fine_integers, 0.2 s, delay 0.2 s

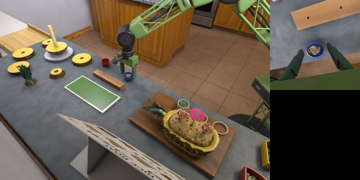R 998 -119 33, 0 0 -100, 73 -68 0, 74. Base. Camera 1017 661 650, -5 -72 -69, -100 8 -1
99827,-11905,3342,28820,12489,-6,7397,0,0,0

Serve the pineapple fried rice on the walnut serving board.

99809,-11926,1732,28818,12486,5,7395,-3,2,4
